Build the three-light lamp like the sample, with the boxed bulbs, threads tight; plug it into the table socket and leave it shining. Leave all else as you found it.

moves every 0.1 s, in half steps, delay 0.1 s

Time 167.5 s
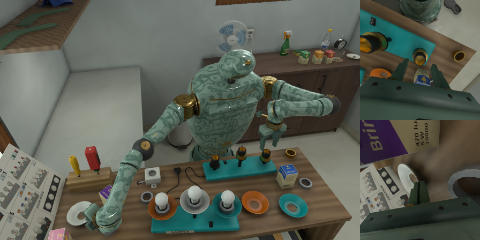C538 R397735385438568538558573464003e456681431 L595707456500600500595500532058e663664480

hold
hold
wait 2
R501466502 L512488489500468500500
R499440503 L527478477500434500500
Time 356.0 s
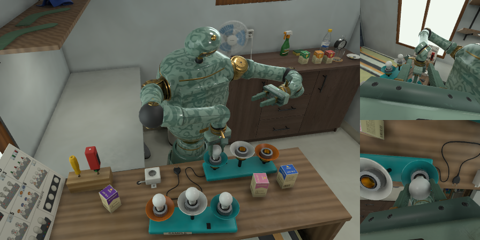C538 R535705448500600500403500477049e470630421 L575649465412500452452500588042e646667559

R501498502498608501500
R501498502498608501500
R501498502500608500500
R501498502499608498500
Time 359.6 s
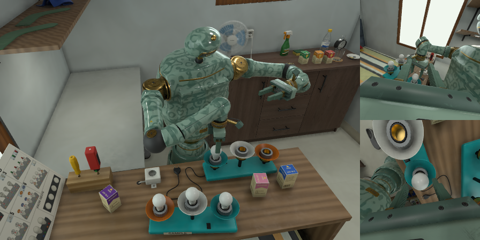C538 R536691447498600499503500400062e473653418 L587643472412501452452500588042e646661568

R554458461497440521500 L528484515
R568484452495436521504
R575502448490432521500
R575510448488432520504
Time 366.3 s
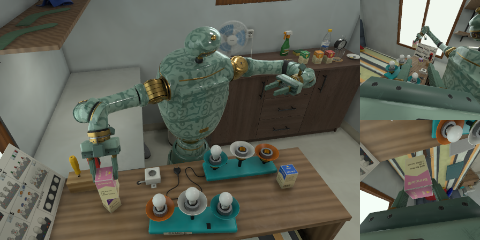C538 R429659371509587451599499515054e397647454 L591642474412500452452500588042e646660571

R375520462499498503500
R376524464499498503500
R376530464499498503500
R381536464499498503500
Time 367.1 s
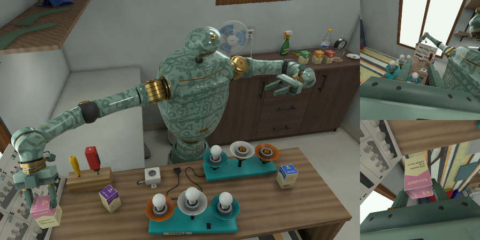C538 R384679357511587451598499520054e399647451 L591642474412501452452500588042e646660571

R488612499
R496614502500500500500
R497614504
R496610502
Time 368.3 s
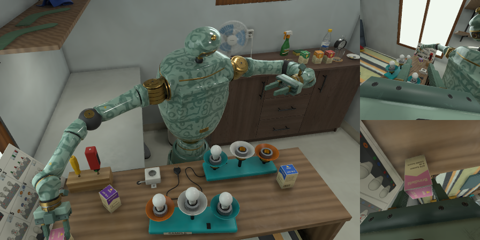C538 R382721357510587451598500520054e401653449 L591642474412501452452500588042e646660570

hold
hold
hold
R500502500500500500512
hold
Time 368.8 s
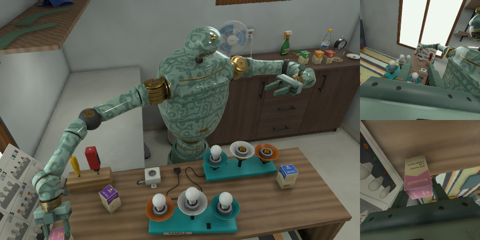C538 R382721357510587451598500520066e401653449 L591642474412500452452500588042e646660570

R500500500
hold
R501474502 L505522488502502495511
R504430500 L514562466506506486500
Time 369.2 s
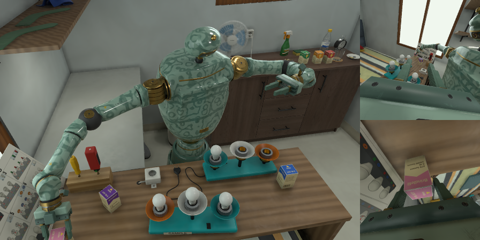C538 R382720357510587451598500520066e401653449 L591644473412502452452500588053e646661569

R524410508 L519588450510510479511
R558414522 L523594443511510478500
R583424534e468514557 L523592443511508477511e500520433
R594436540e477518548 L523592443508508476500e497512432
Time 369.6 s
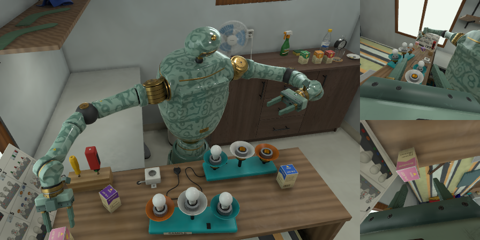C538 R393701361510587451598500520066e394653460 L596664461410520460459500591075e646667555

R601446540e485514532 L523594443508508476503
R606452540 L523596443511508477500
R608456544502500499503 L522600451510508475500
R610460545 L519602459507506474500
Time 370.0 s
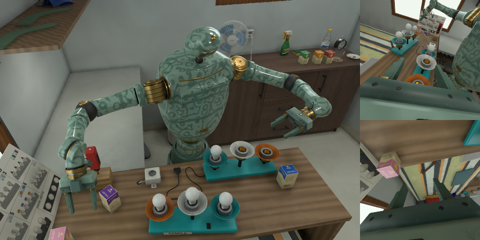C538 R415690370509586450598500519066e391655466 L600686449413538469466500594078e644670539

R610464545 L513592473505506479500
R609464543 L507572487504504487500
R610466545 L503544496503500492500
R611470547 L500518500
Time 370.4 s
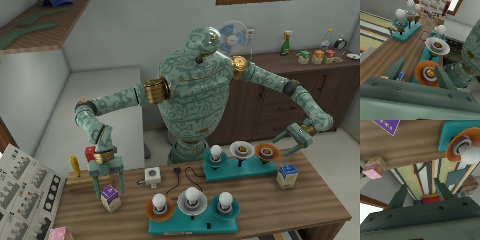C538 R439682379509586450598500519069e392653463 L602702446416548473470500595078e642673533

R611472547
R613474546 L501498502500500500500
R613478546
R613482546
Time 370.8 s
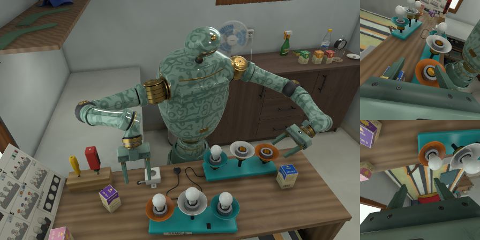C538 R463676389510586451598500519069e398648453 L602702446417548473470500595078e642673533

R613488546e553462433 Le500500500
R610498545
R589512538
R553534525
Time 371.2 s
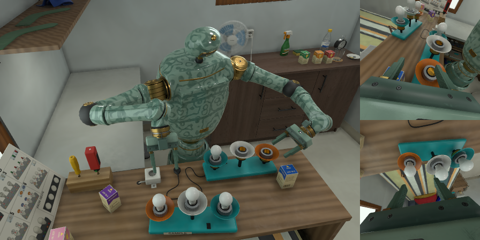C538 R486676399510587451598500519069e410641439 L603702446417548473470500595078e642673533

R522534511
R506518504
hold
hold
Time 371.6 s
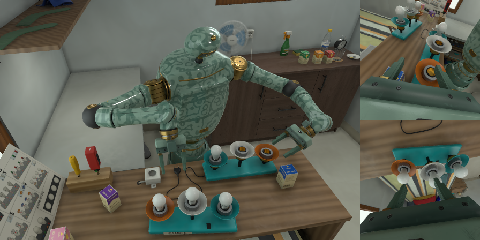C538 R489681400510587451598499519069e412642438 L602702446417548473470500595078e642673533

R498498501
B501503498
B506513491
B512526482
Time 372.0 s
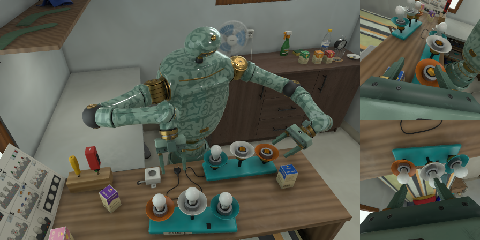C538 R489681400510587451598499519069e413642439 L603702445416548474471500596078e644673532

B517537474
R505500502499500503500 L504502500 B520544468
B522547465
R500498500 B522546466
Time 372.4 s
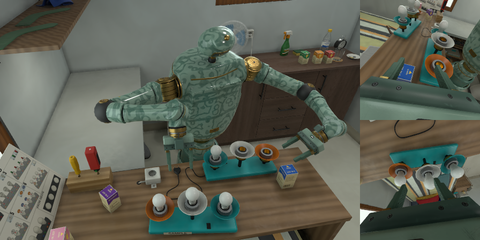C538 R496681404505587450600500509069e424642449 L614702438414548482479500598078e663673520

B519541470
B514532477
B509520486
hold
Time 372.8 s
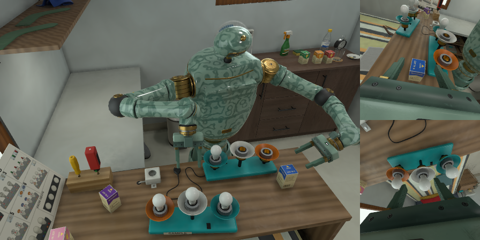C538 R503680405501587450600500502069e434641455 L623702431413548488487500599078e676673510

hold
hold
hold
hold
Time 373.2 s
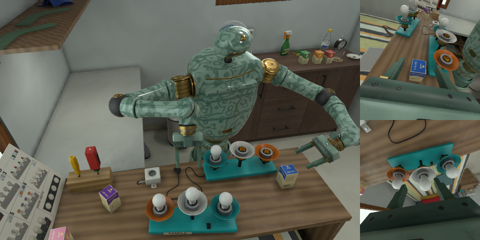C538 R502680405501587450600500502069e433641455 L622702431413548488487500599078e676673510

hold
R498500501
hold
hold
R544496511504502500500 L501518493500524509509
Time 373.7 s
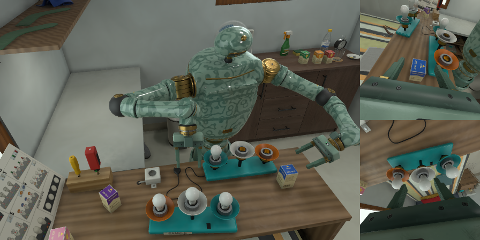C538 R502681405501587450600500502069e434641455 L622702431413548488487500599078e676673510

R587494521511504499500 L502536486499546516500
R608498523514506502500 L503540483499542516500
R614498525514506502500 L501536493499528512500
R616494530513504500500 L499522503499516507500
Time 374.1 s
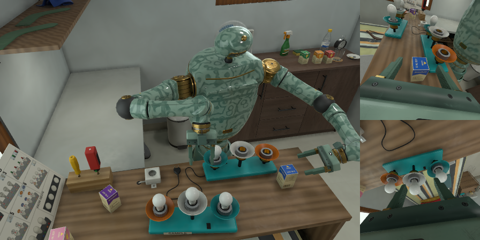C538 R521680409499590457600501499069e453635439 L623709428409539512513500599087e664674492

R617496532514504497500
R618500530514506497500
R617504528515506499500
R618504530514504497500
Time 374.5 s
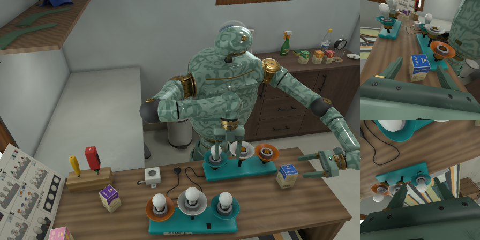C538 R547680416498595468600501495069e479632430 L622711429408537516517500598087e662674490

R618506530514504497500
R617508528514506497500
R619512527514506497500
R617516528512504496500
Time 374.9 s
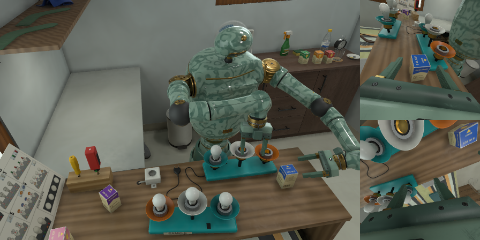C538 R573682423497598479600501490069e506634429 L622711429409537516517500598087e662674490

R616520526513504495500
R614528525513504495500
R614536525513506495500
R604554523513506495500
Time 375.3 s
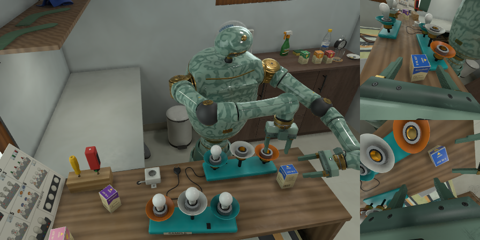C538 R598687430498600490599501487069e531639436 L622711429409537516517500598087e662674490

R590570519513504495500
R560572512509504495500
R527564504504502495500
R506540499
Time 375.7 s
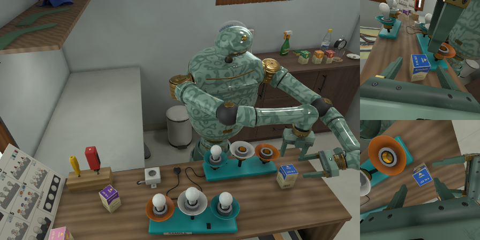C538 R615702434499600500599501483069e544649444 L623711429409537516517500598087e662674490

R498516496
hold
hold
L498500501
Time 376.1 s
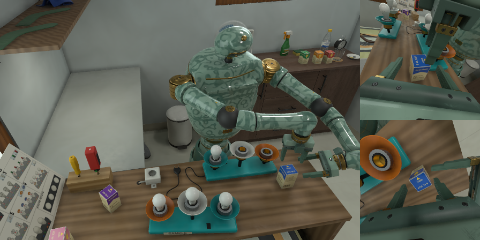C538 R615705434500600500599500483069e543651443 L622711429409537516517500598087e662674490

hold
R500498500
hold
L498500501500500500497
L488520504499498498500
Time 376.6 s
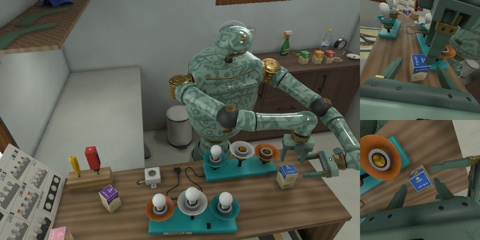C538 R615705434500600500599500483069e543651444 L622712429408537516517500598084e662674490

L472546507501496497497
L469554509
L470548506500498500500
L475538504
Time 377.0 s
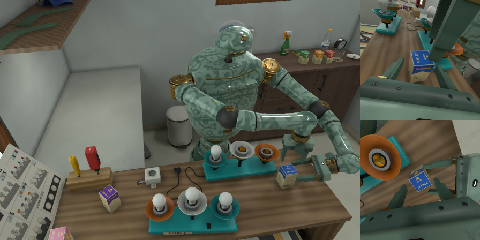C538 R615705434500600500599500483069e543651444 L616722430409538514515500599081e661680492

L479530504
L488516504
L495506503
hold
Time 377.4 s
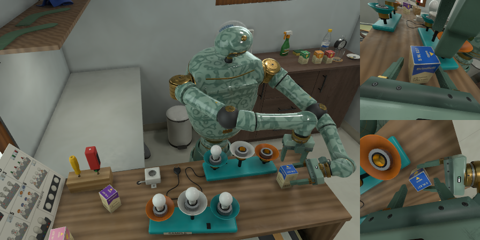C538 R615705434500600500599500483069e543651443 L613726431409538514515500599081e660682492

L500498500500500500497
hold
hold
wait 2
L499500503500500500497
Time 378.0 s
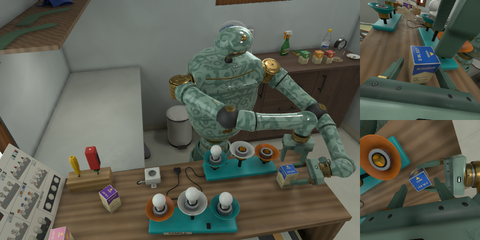C538 R615705434500600500599500483069e543651443 L613726431408538514515500599078e660682492

hold
L500498500500500500497
L500498500
L498498501500500500497
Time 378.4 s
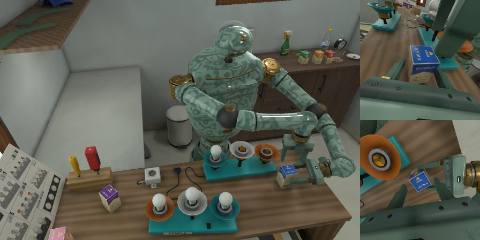C538 R615705434500600500599500483069e543651443 L613726431408538514515500599072e660682492

hold
L500500500500500500497
hold
L498498501500500500497
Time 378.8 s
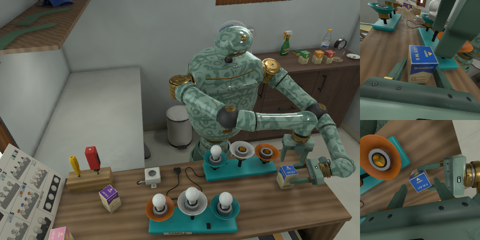C538 R615705434500600500599500483069e543651443 L613726431408538514515500599066e659682492

L499498503
L501498502500500500497
hold
L498500501499500498497
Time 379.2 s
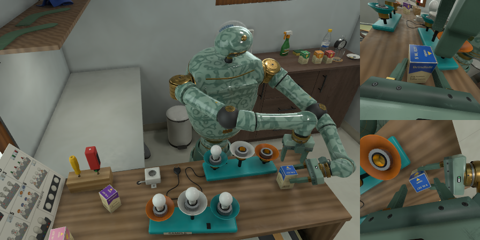C538 R615705434500600500599500483069e543651443 L613726431408538514515500599060e660682492

L498500501
L500500500500500500497
hold
L498500501500500500497
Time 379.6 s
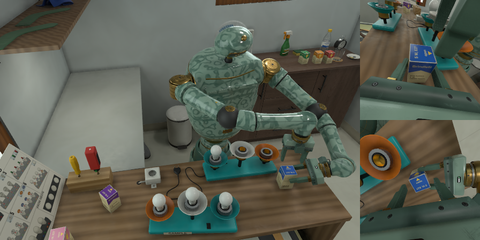C538 R615705434500600500599500483069e543651444 L613726431409538514515500599058e660682492

hold
L500498500500500500497
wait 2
R493518499500486500496 L499500503498500501497
R488536499501472502493
